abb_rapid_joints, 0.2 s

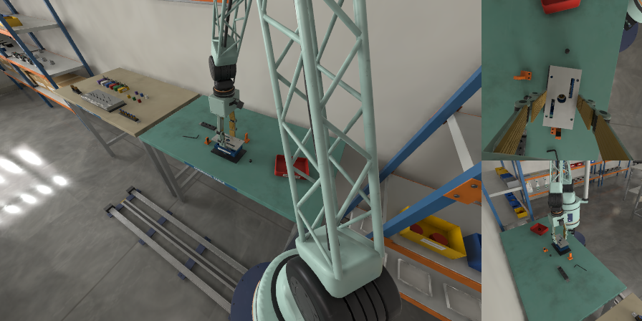R joints 0 33 113 0 35 -38, 720 4 105, -1 0 -100, -61 79 1, 79. Torso joints 77. Base. Head -21 48. Camera 55 182 685, 63 -24 -74, -35 -94 0
MoveAbsJ [-0.3,32.9,112.8,0.1,34.7,-37.6], vmax, fine, tool0;
g_MoveTo 79.3;
Set_torso [77.3];
Set_base [0.0,0.0,0.0];
Set_head [-20.6,47.8];

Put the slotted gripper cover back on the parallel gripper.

MoveAbsJ [-0.3,32.8,112.9,0.1,34.4,-37.6], vmax, fine, tool0;
g_MoveTo 71.7;
Set_base [0.0,-0.1,0.0];
